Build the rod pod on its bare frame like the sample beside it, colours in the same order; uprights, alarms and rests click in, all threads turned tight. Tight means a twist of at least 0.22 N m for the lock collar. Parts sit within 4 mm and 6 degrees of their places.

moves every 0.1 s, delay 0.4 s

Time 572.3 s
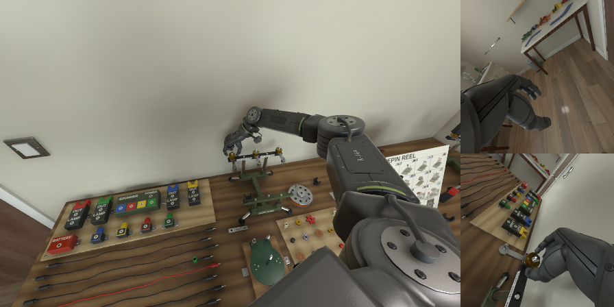C543 R503630387500600500400500497020t512517604i512562605m505536562r492534556l482532550e568565333 L302609231500600499582500558044t512489605i520433605m506432605r492466555l482467550e378549197 E470543

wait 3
R501500499t500505500i500495500
R501500498500501500500
Ri500495500
R501500498500505500500t500499500i500495500
R501500499500522500500t501503499i501495499
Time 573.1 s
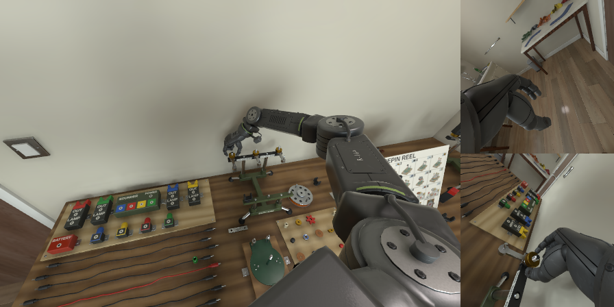C543 R503630387500600500400500497019t512517604i512562605m505536562r492534556l482532550e568565333 L302609231500600499582500558044t512489605i520433605m506432605r492466555l482467550e378549197 E470543

R501500499500541499500t501511498i502489497m500500498r500500498l500501499e520481495
R502499499500552500500t502518495i503484494m500500497l501500498
R502499498500553501500t502517495r500500497l501500498
R501499497500550502500t503517495i502483495m500500497l501500498e505478499 Le500499503
R500499498500548501500m500500497r500500498l501500498
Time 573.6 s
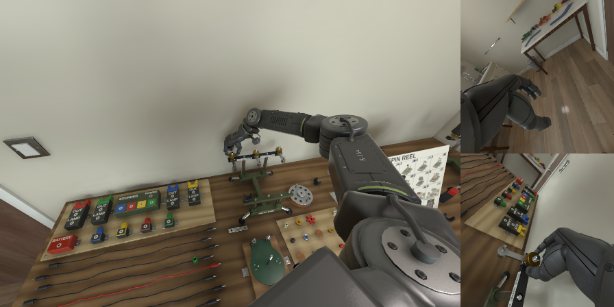C543 R503630387501600500401501510014t512520604i513557605m505536562r492534555l482533550e570564332 L302609231501600499582500558044t512489605i520433605m506432605r492466555l482467550e379549197 E470543

R500499499501552501500r500500498l500500498
R500498500501558500500t505517495m500500497r500500498l500500498
R500498500502564500500
R500498501502567500500m500500498r500500498l500501498
R500498500502568500500e454504514
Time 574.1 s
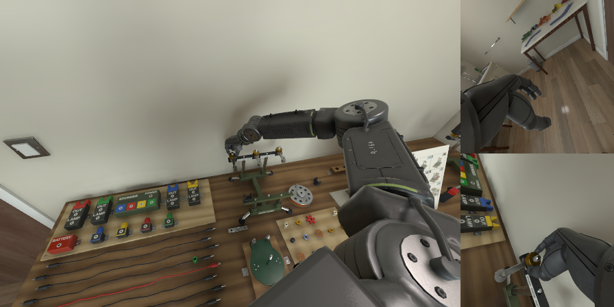C543 R503630387501600498432502573011t511522604i514556605m505536557r492534552l483533546e575555331 L302609231501600499582500558044t512489605i520433605m506432605r492466555l482467550e378548197 E470543

R500499500501567500500m500501498r500501498e445497514
R500498499501552499500
R500498498501532499500
hold
hold
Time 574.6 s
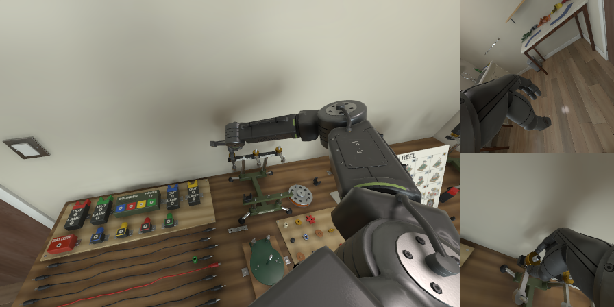C543 R503630387500600499514501599012t512522604i513556605m506536554r492533549l482534544e566557334 L302609231500600499582500558044t512489605i520433605m506432605r492466555l482467550e378548197 E470543

Rt505517495i502483494r500501499l500501499
hold
Rt503511498i501489497e495497501
Rt500503500i500497500r500499500l500499501
R501499499500493500500t499499500i500501500r500499501e500493501
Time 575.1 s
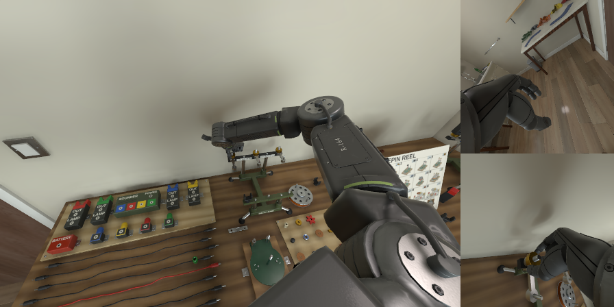C543 R503630387500600500549500587012t512522604i513556605m505537553r492534548l482534543e556556336 L302609231500600499582500558044t512489605i520433605m506432605r492466555l482467550e378548197 E470543

R501499500500474500500t500498500i501501500
R501499500499453500500t500498500i501501500
R502500499499439500500t500498500i500502500e542494490
R503500499499434500500t500497500i500503500
R503499499500433501500m500500501r500500501e538501488
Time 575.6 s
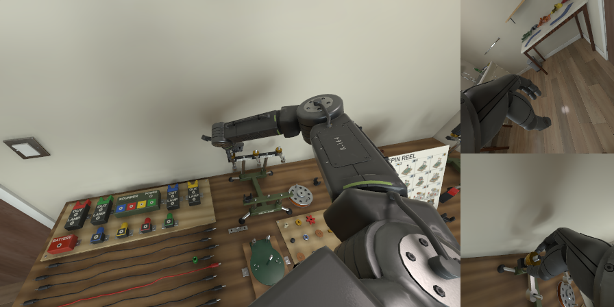C543 R503631387500600500546500589014t511521604i513559606m505537553r492534548l482534544e555555336 L302609231501600499582500558044t512489605i520433605m506432605r492466555l482467550e379549197 E470543

R502499498500434501500m500499505r500500502l501499503
R502499499500440502500t501499500m500500505r500501504
R501498501501446502500m500500505r500500504l500500502e509508498
R501497502501450502500m500500505r500500502l500500503
R501498502501450502500r500500502
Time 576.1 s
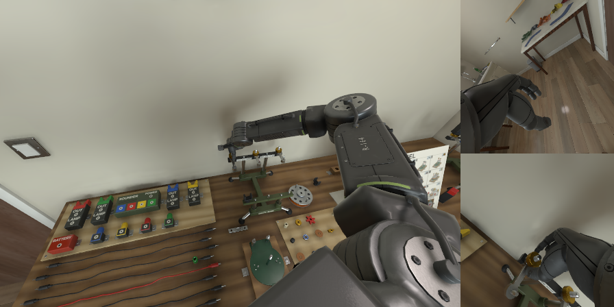C543 R503631387502600498464502593019t512517604i513562606m505537554r492534549l482534544e569552333 L302609231501600499582500558044t512489605i520433605m506432605r492466555l482467550e378548197 E470543

R501498500500444502500l500500502
R500499499500443502500r499500502l500500502
R499499498500457503500
R499499498
R500499498500491501500
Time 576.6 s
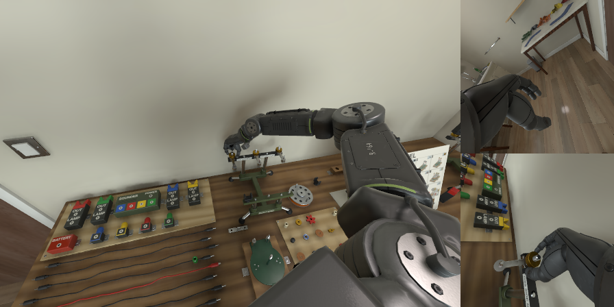C543 R504630387502600499410502543020t512517604i513562606m505537562r492534553l482533549e574556331 L302609231501600499582500558044t512489605i520433605m506432605r492466555l482467550e378548197 E470543

hold
hold
Ri499498499m500500501
Rt500505500i499494499
R502500500501501500500
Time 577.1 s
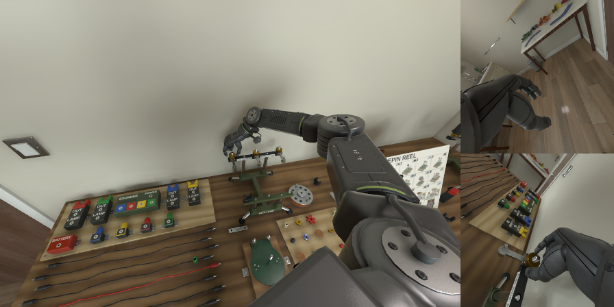C543 R503630387500600500400500498020t512517604i513562606m505537562r491534555l482533550e568564332 L302609231501600499582500558044t512489605i520433605m506432605r492466555l482467550e379548197 E470543

R502499500501502500500i500496500
R502499499501505500500t500499500
R502499499500522500500t500505499i501494499m500500499l500500499
R502500500500541500500t501513497i502488497m500500497r500500498l501500498
R502500499500552500500t502518495i503483495
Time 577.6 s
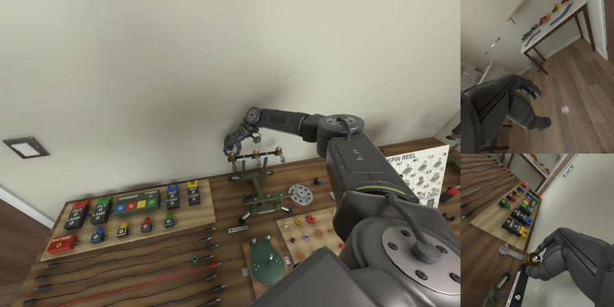C543 R503630387500600500400500498014t513520604i512558605m506536563r491534555l482533550e568564333 L302609231501600499582500558044t512489605i520433605m506432605r492466555l482467550e379548197 E470543

R502499498501553501500m500500497r500500498l501500498e511471498
R501499498501550502500i502482494m500500497r500500498l501500498e504477499
R500499498500550502500r500500498
R500499499500554501500m500500497r500500498l500500498
R500499500501560501500t504516495r500500498l500500498
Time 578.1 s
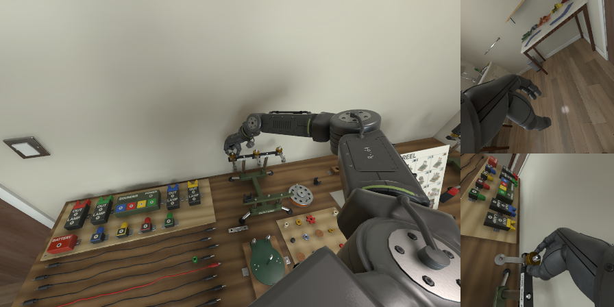C543 R504630387502600500409502541011t512523604i514557605m506537560r491534553l482533548e574561331 L302609231501600499582500558044t512489605i520433605m506432605r492466555l482467550e379548197 E470543

R501499501502565501500
R501499501502567500500m500500498r500501498l500501498e465507512
R501499501502568500500e453504514
R500499500501566499500e444495514
R500498499501551499500t503517495m500501499r500501498l500501499e453492510
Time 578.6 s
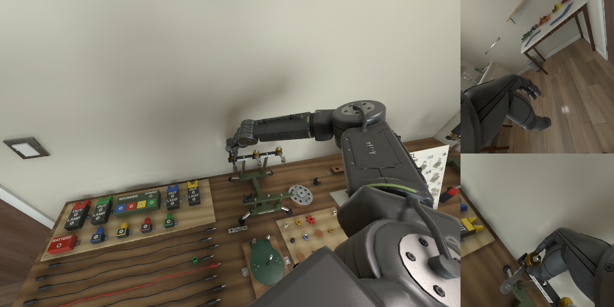C543 R504630387501600498461502592011t512522604i513557605m506537556r491534550l482533545e574555331 L302609231500600499582500558044t512489605i520433605m506432605r492466555l482467550e378548197 E470543

hold
R501498499500513499500
hold
hold
hold
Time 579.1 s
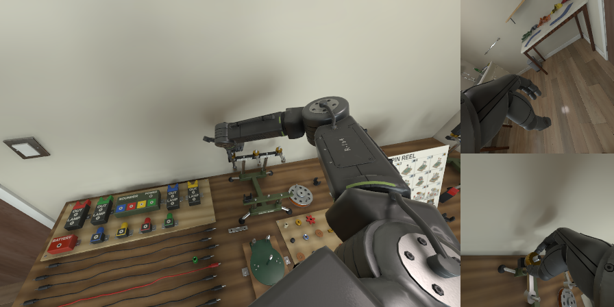C543 R504630387500600500545500590012t512522604i513556605m506537554r492535548l482534543e558556336 L302609231501600499582500558044t512489605i520433605m506432605r492466555l482467550e379548197 E470543

hold
Rt503515496i502486496m500500499e497497501
R501499499500496500500t501506499i500494499
R502499499500478500500t500499500i500501500m500500501e515492497
R502499499500457500500t500499500m500500501
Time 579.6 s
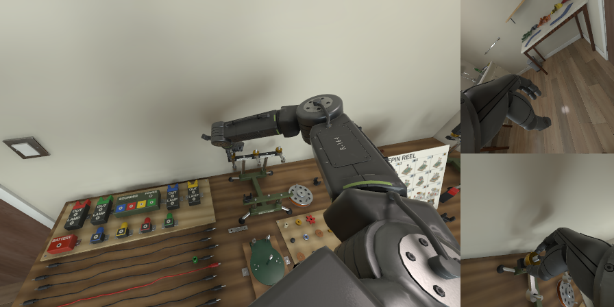C543 R503630387500600500550500586012t512522604i513556605m506538553r492536547l482535543e555555336 L302609231500600499582500558044t512489605i520433605m506432605r492466555l482467550e378548197 E470543

R502499499500441500500t500498500i501501500e541492491
R502499499500434501500t499498500i500502500
R502500498499433501500t499497500i500502500
R502500498499433501500t500498500i500502500e530503490
R502500499500439501500
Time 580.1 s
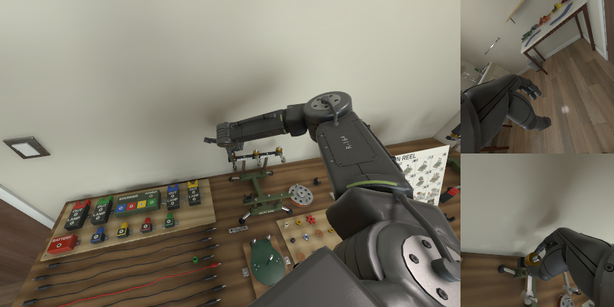C543 R504630387501600500524500597015t513520604i513558605m506538554r492536547l482535543e559553336 L302609231501600499582500558044t512489605i520433605m506432605r492466555l482467550e379548197 E470543

R501498501501445502500e513510496
R501498502502449502500
R501498502501450502500
R501499501501445501500t500499500m500500502r500500501l500500501
R501499499500442502500m500499504
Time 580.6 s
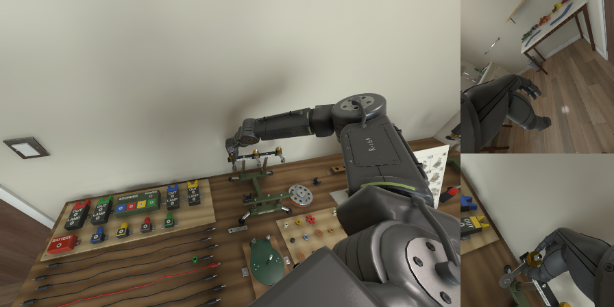C543 R503631386502600498438502578019t512518604i513562605m506538554r492536547l482535543e573552332 L302609231501600499582500558044t512489605i520433605m506432605r492466555l482467550e378548197 E470543

R500498498500453503500m500499506r500499505l500499504
Ri499501500r500499503l500499503
R500499498m500500504
Rr500500502l500500501
Rl501500501
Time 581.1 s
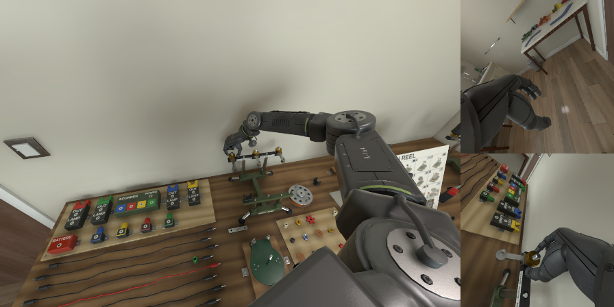C543 R504630387502600500401502515019t512517604i513561605m506537557r492535548l481535544e572561332 L302609231500600499582500558044t512489605i520433605m506432605r492466555l482467550e378548197 E470543

Rm500500501
Rt500505500i500495500r500499503l501499503
hold
R501500499500501499500i500495500
Rt500504500i500497500
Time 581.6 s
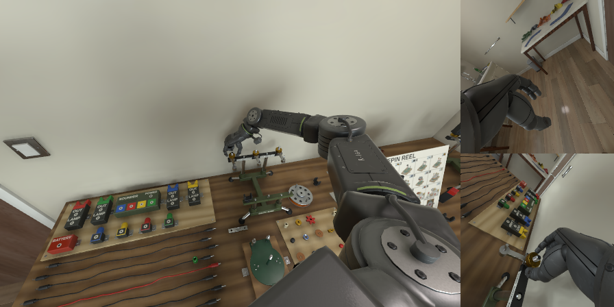C543 R503630387500600500400500499020t512517604i512562605m506536561r492535553l482534547e569565333 L302609231500600499582500558044t512489605i520433605m506432605r492466555l482467550e378548197 E470543

R501499499501511499500i501496499
R501500500501531499500t501509498i502489497m500500498r500500498l500501498
R501500500501547499500t502515496i503483495m500500497l500500498e519476495
R501499499501553501500t502517495i502482495r500500497l501500498 Le500501502
R501499498501551502500m500500497l501500498e509475497
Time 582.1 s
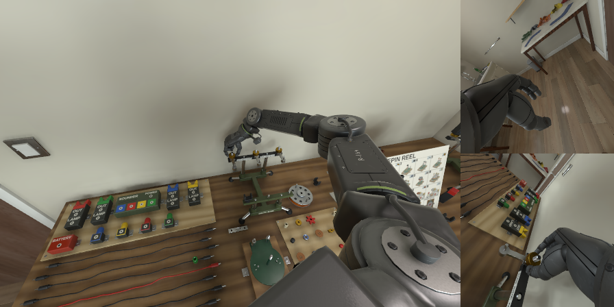C543 R504630387500600500400500500014t512521605i512558606m506536562r492534556l482533550e569565332 L302609231501600499582500558044t512489605i520433605m506432605r492466555l482467550e378548197 E470543

R500499497500549502500t503517495r500500498
R500499498500551502500m500500497r500500498l500500498
R500499500501556501500i503482494r500500498l500500498
R501499501502562501500
R500499501502566501500m500500498r500500498l500500498
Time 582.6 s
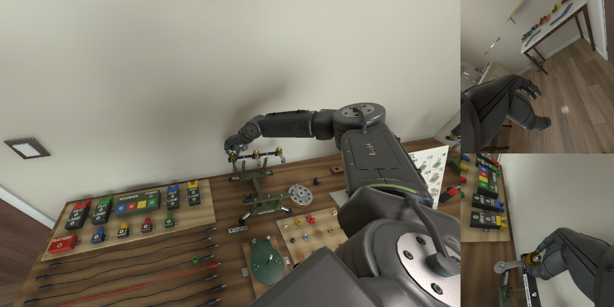C543 R504631387502600500419502558011t511523604i513557605m506536558r492534552l483533547e575556331 L302609231500600499582500558044t512489605i520433605m506432605r492466555l482467550e378548197 E470543

R500499501502568501500e459504513
R500499500501568500500e448499514
R501499499501562499500m500501498r500501499l500501499e444491513
R501498499501543499500
hold
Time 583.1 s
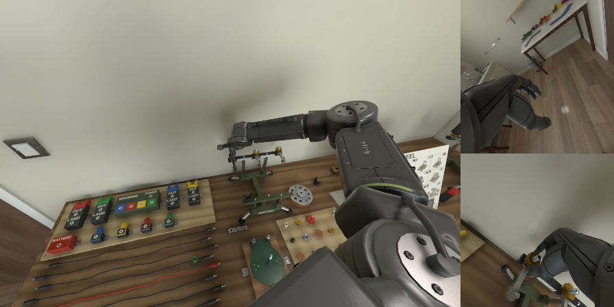C543 R503630387500600499487501599011t512522604i513557605m506536555r492533550l482533544e571556332 L302609231500600499582500558044t512489605i520433605m506432605r492466555l482467550e378549197 E470543

hold
Rt504517495r499501499l500501499
hold
hold
hold
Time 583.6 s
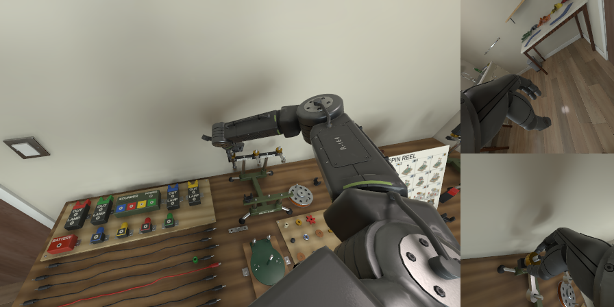C543 R504630387500600501550499587012t512522604i513557605m506537553r492534548l482534543e556555336 L302609231501600499582500558044t512489605i520433605m506432605r492466555l482467550e379549197 E470543

Rt502512497i501489497r500501500
R501499499500496500500t500503499i500497499r500501500
R501499499500478500500t500499500i500501500r500499500
R501499500500457500500t500498500i500501500r500499500e530492494
R502499499499441500500t500498500i500501500
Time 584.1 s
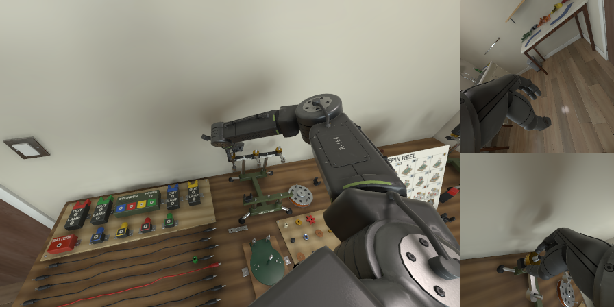C543 R503630387500600501551499586012t513522604i513557605m506537553r491535547l482535542e554555336 L302609231501600499582500558044t512489605i520433605m506432605r492466555l482467550e379549197 E470543

R502500498499434500500t500498500i500502500
R503500498499432500500t500497500i500503500
R502500499500433500500t500497500l500500501e530502490
R502499500500438501500m500499504r500499502l500500502e522507492
R501499501500444501500m500500505r500499505l500499502
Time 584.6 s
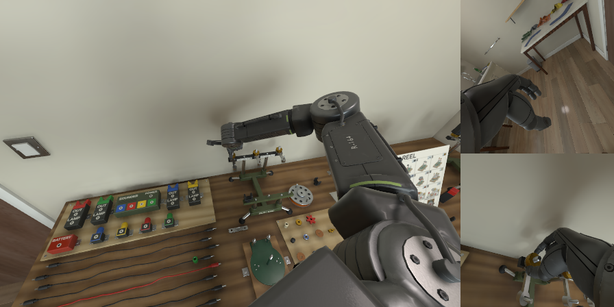C543 R503630387501600500507500600016t513519605i513559605m506537553r491535547l482535542e562553335 L302609231501600499582500558044t512489605i520433605m506432605r492466555l482467550e379549197 E470543

R502499501501449502500m500500505l501498504
R501498501501450502500m499500505l500499502
R501498501500445502500m499500504r500500502l501498503
R500498500500442502500m500500503r500500502
R499499498500455503500l501499502
